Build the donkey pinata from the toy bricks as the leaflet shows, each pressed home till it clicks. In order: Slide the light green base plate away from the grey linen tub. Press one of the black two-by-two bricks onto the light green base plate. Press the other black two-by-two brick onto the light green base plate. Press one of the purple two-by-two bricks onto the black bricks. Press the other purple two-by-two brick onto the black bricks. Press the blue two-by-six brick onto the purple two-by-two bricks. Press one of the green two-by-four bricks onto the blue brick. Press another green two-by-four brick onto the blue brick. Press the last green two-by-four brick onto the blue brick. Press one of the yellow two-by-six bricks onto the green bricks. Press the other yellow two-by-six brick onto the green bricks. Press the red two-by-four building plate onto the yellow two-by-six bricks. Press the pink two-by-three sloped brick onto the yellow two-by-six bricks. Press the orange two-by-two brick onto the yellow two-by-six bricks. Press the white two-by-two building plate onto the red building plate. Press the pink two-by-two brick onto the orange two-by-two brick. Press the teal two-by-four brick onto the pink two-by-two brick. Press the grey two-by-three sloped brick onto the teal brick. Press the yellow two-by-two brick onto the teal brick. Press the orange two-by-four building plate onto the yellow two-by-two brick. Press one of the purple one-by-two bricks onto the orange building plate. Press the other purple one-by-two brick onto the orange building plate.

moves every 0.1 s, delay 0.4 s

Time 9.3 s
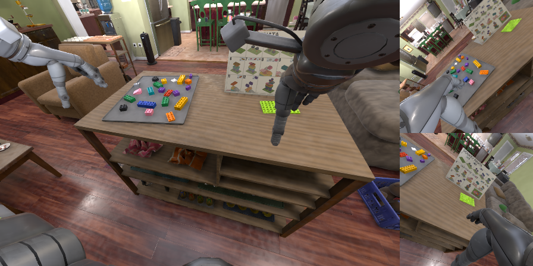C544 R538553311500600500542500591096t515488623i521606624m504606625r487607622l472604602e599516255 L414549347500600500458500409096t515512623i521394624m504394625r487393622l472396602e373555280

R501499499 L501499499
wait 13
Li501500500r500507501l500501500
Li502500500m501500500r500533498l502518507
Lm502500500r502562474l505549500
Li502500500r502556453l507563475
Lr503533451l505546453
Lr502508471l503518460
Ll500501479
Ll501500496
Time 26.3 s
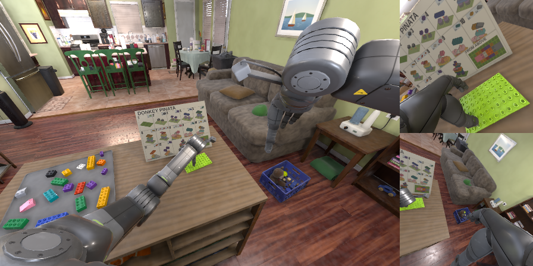C536 R546559330500600500542500591096t515488623i521606624m504606625r487607622l472604602e602524265 L483654399500600501548500412071t515493626i523407627m507408626r491460560l479460555e452616313

L501499499t500496500i500503500m500505500
Lt500496500i500504500m500505500
Lt500495500i500505500m500505500
Lt500496500i500504500m500505500
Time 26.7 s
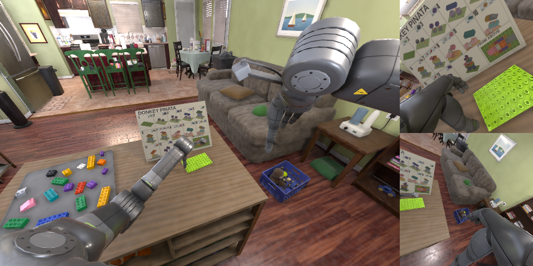C536 R547559330500600500542500591096t515488623i521606624m504606625r487607622l472604602e603524265 L474653396500600500546500411073t515498625i524407626m507413625r490460566l479461560e441619309

Lt500496500i500505500m500505500
L501498499t500496500i500505500m500505500
Lt500496500i500505500m500505500
Lt500496500i500505500m500505500
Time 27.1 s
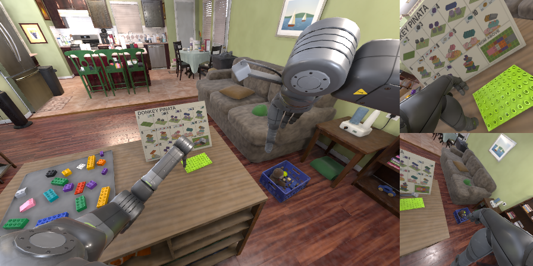C536 R546559330500600500543500591096t515488623i521606624m504606625r487607622l472604602e602524265 L474653396500600500546500411062t515493625i524412625m507419625r490460566l479461560e440619309

Lt500496500i500505500m500505500
Lt500496500i500505500m500505500
Lt500496500i500505500m500505500
Lt500495500i500505500m500505500
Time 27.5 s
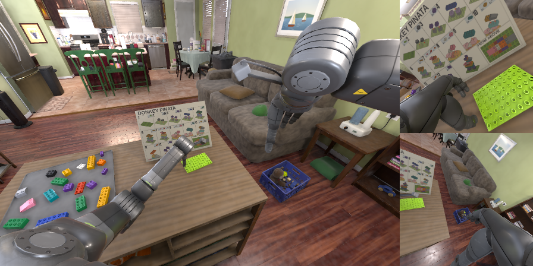C536 R546559330500600500542500591096t515488623i521606624m504606625r487607622l472604602e602524265 L474653396500600500546500411052t515489624i524418625m507426625r490460566l479461560e440619309

Lt500495500i500505500m500505500
Lt500495500i500505500m500505500
Lt500495500i500505500m500505500
Lt500495500i500505500m500505500
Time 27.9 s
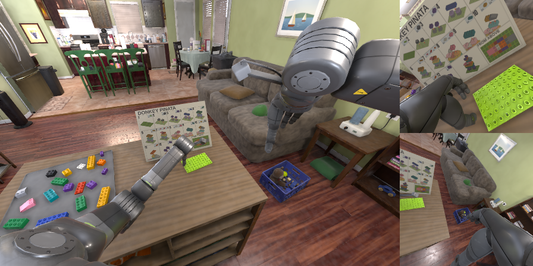C536 R546559330500600500543500591096t515488623i521606624m504606625r487607622l472604602e602524265 L474653396500600500546500411041t515484624i524424626m507432625r490460566l479461560e441619309

Lt500495500i500506500m500505500
Lt500495500i500505500m500505500
Lt500495500i500506500m500505500
Lt500495500i500506500m500505500
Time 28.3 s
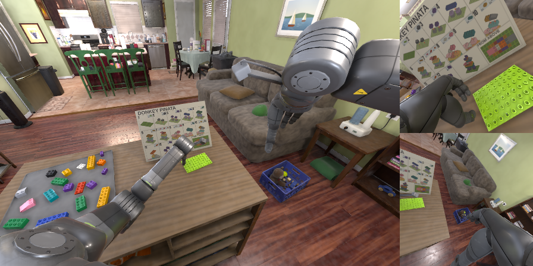C536 R546559330500600500542500591096t515488623i521606624m504606625r487607622l472604602e602524265 L474653396500600500546500411029t515478625i524430626m506438625r490460566l479461560e441619309

Lt500494500i500506500m500505500
Lt500494500i500506500m500505500
Lt500494500i500506500
Lt500494500i500506500
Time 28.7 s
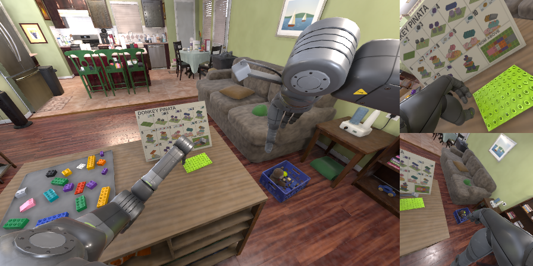C536 R546559330500600500542500591096t515488623i521606624m504606625r487607622l472604602e602524265 L474653396500600500546500411017t515473625i524437626m507444625r490460566l479461560e441619309

Lt499494500i500506500
L505499500t499503500i500494500m500489500
L512501503t500511500i500484501m500483500
L521502506t500517500i500481500m500479500
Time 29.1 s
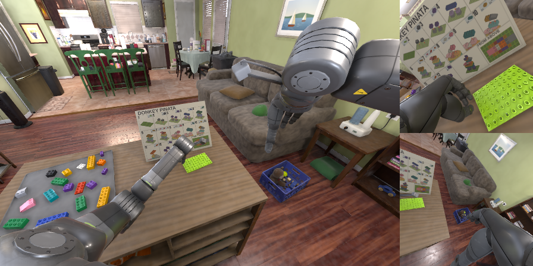C536 R546559330500600500542500591096t515488623i521606624m504606625r487607622l472604602e602524265 L474653396500600500546500411004t516466625i524444626m507449625r490460566l479461560e441619309

L528503508t500519500i500481499m500480500
L532504508500499500500t500519500i500482499m500482500
L533504509t500518500i500482500m500482500
L530503508t500518500i500482500m500482500
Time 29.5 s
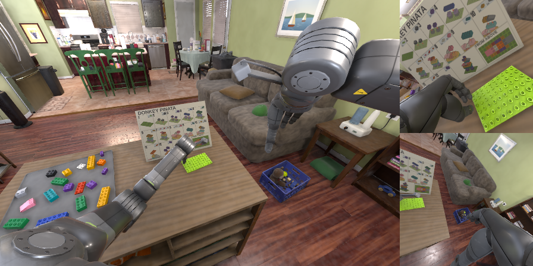C536 R546559330500600500542500591096t515488623i521606624m504606625r487607622l472604602e603524265 L477654397500600500546500411017t515469625i524437627m507438625r490460566l479461560e442618310

L526503507t500518500i500482500m500482500
L517502505t500518498i500484499m500482500
L509500502i500489498
hold
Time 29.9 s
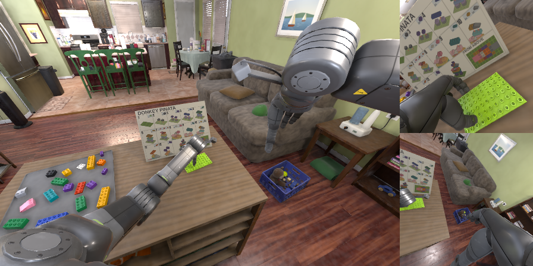C536 R546559330500600500543500591096t515488623i521606624m504606625r487607622l472604602e602524265 L489656400500600500547500412062t515492625i524414626m507414626r490460566l479461560e453616313

hold
hold
L498503499
L498506499500499501500
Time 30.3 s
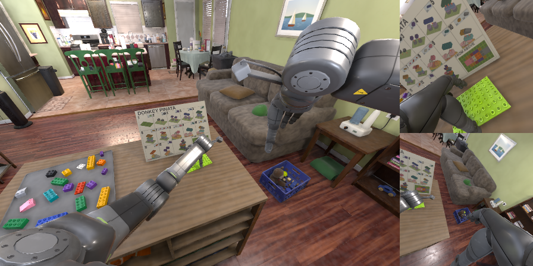C536 R546559330500600500543500591096t515488623i521606624m504606625r487607622l472604602e602524265 L495657402500600500547500412096t515511623i524396625m507394626r490460566l479461560e460613315

L498509499
L500509499
L500510499
L500509499
L500505499
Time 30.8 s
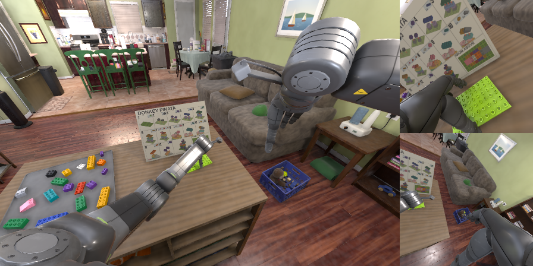C536 R546559330500600500542500591096t515488623i521606624m504606625r487607622l472604602e602524265 L494658402500600500547500412096t515512623i524395625m507394626r490460566l479461560e460613315

hold
R500499499
hold
hold
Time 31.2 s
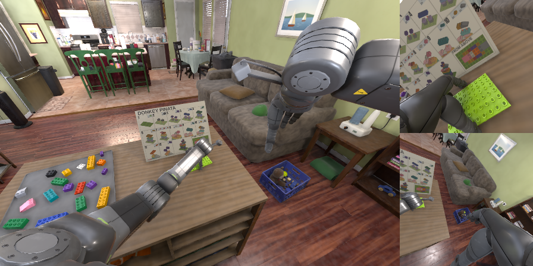C536 R546559330500600500543500591096t515488623i521606624m504606625r487607622l472604602e602524265 L494662403499600500547500412096t515512623i524395625m506394626r490460566l479461560e461613315

Lt500496501i500505501m500505500
hold
Lt500495501i500504500m500505500
Lt500497501i500496499m500506501
Lm500506501
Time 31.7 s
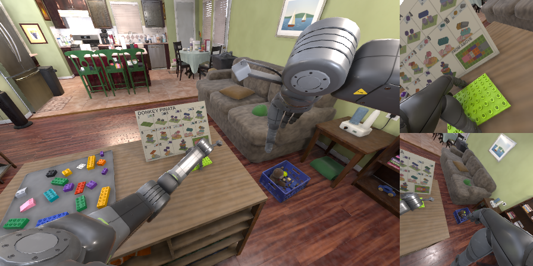C536 R546559330500600500543500591096t515488623i521606624m504606625r487607622l472604602e602524266 L494662403499600501547501412096t515512623i524395625m506394625r490460566l479461560e461614315

Li500495499m500506501
Lt500499500
Lm500506500
hold
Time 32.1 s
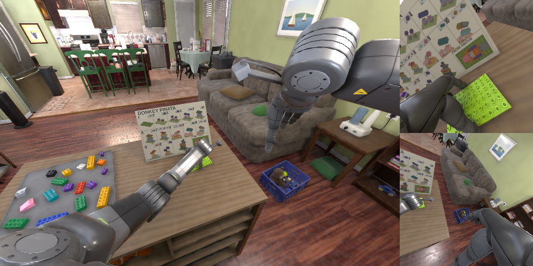C536 R546559330500600500543500591096t515488623i521606624m504606625r487607622l472604602e602524265 L494662403499600501547501412096t515509624i524400626m506396625r490460566l479461560e461614315

Lm500506500
Lm500507501
hold
Lm500507501
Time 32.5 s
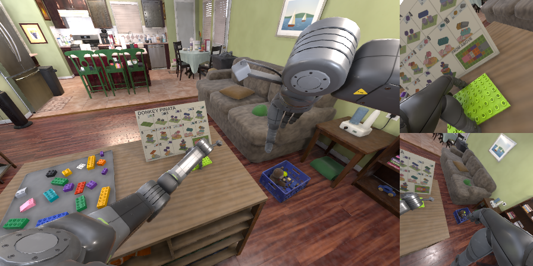C536 R546559330500600500542500591096t515488623i521606624m504606625r487607622l472604602e602524265 L494662403499600501547501412095t515508624i524398626m506399625r490460566l479461560e461614315

Lt500493502i500501500m500504501l500500499
Lt500487503i500503501m500506501r500499498l500500498
Lt500482503i500505502m500509501r500500497l501500497
L496501497l501499497
L490500495499501499500t500485502m500510500r500500497
L483499493i499506502r500500497l501499498
L479499491500501500500l500500498
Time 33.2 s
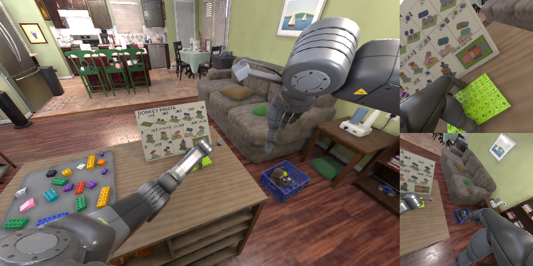C536 R546559330500600500542500591096t515488623i521606624m504606625r487607622l472604602e602524266 L494662403499600501547501412092t515507625i524400626m506400625r490460565l478461558e461614315

L476499490500501500500r500500497l500500498
L474499489500502500500
L472499489i500504501r500499497l500499498
L470499488499502500500
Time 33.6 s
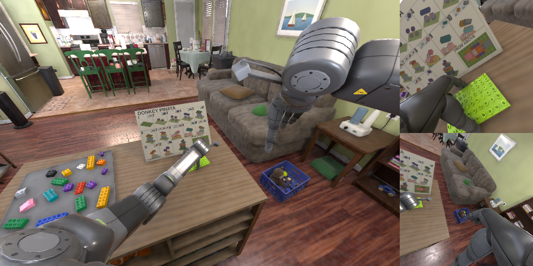C536 R546559330500600500542500591096t515488623i521606624m504606625r487607622l472604602e602524265 L490662401500600500546500411091t515505625i524399626m507400625r490460561l479460555e457615314

L468499488499502500500e468505490
L466499487r500499498l500499498e466503488
L465500487500502500500
L465499486500502500500
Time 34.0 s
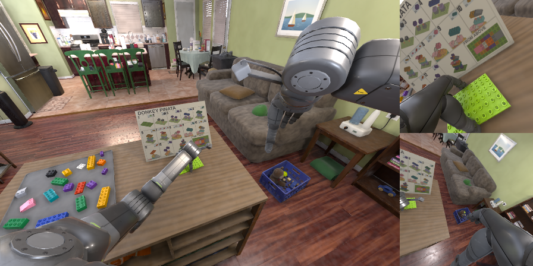C536 R546559330500600500542500591096t515488623i521606624m504606625r487607622l472604602e602524265 L480662398499600501544501410091t515506625i523400626m507401625r490460558l478460553e448619310

L465499486500502500500r500498499
L464499486499502500500
L463499486499502500500
L464499487500502500500
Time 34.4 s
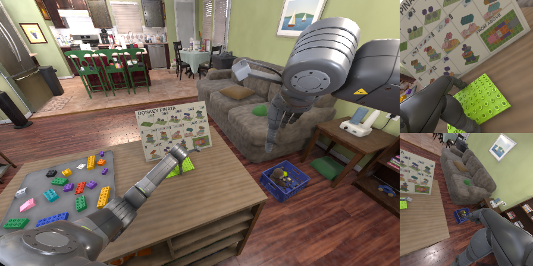C536 R546559330500600500542500591096t515488623i521606624m504606625r487607622l472604602e602524265 L467662393500600501542501409091t515506625i524400626m507401625r490459556l478458551e435621305

L465499486500502500500
L466499486500502500500
L466499486499502500500
L468499488499502500500
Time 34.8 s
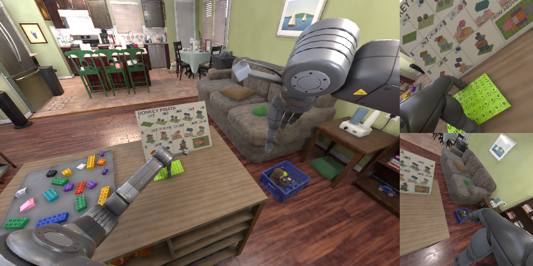C536 R547559330500600500542500591096t515488623i521606624m504606625r487607622l472604602e603524266 L453662388500600500539500408091t515506625i524400626m507401625r490457556l478458551e423621298

L469499488500502500500
L472499489500502500500e475488486
L473499489
L476499491500501500500
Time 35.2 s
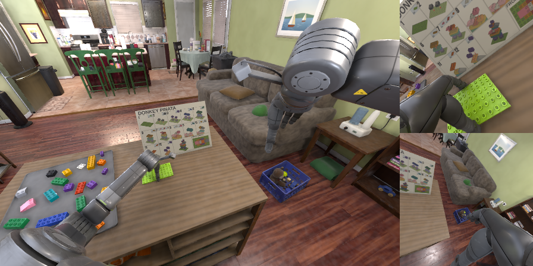C536 R547559330500600500542500591096t515488623i521606624m504606625r487607622l472604602e603524266 L439662383500600500537500407091t515506625i524400626m507401625r490457556l478458551e411619291

L479499491500501500500
L481499492
L487499494499501500500
L494499497
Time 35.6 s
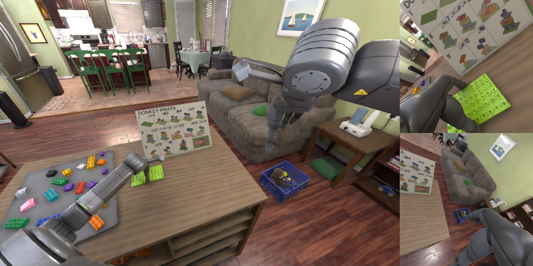C536 R547559330500600500542500591096t515488623i521606624m504606625r487607622l472604602e603524266 L428662379500600500535500406091t515506625i524400626m507401625r490457556l478458551e402614285

hold
hold
hold
hold
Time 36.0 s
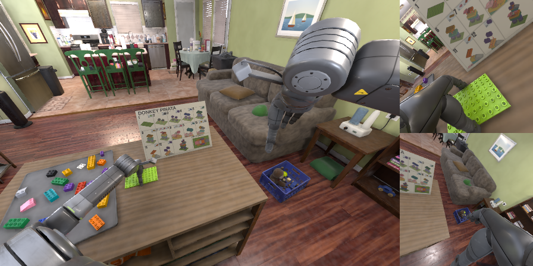C536 R547559330500600500542500591096t515488623i521606624m504606625r487607622l472604602e603524266 L422662376500600500533500406091t515506625i524400626m507401625r490457556l478458551e397612281

L501500499
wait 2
Lt501489502i500503501m499507501
L501499499t500496501i500501500m500502500
Lt500501500i500499500m500499500
L501498500t500501500i500499500m500499500
L501497500t500501500i500498499m500498500
L500494500t500501500m500497500
L500489499t500503499m500496500
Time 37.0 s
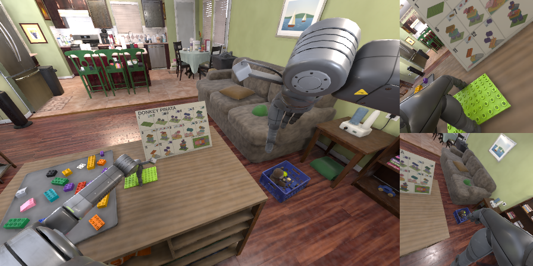C536 R547559330500600500543500591096t515488623i521606624m504606625r487607622l472604602e603524266 L422662376500600500533500406092t515507624i524400626m506400625r490457556l478458551e396611281

L500484499i500498500m500494500r500501502l500501501
L501482499i500497499m500496500r500504503l501503503
L501482499i500497499r500501505l501502505
L501488499t501501500r500501504
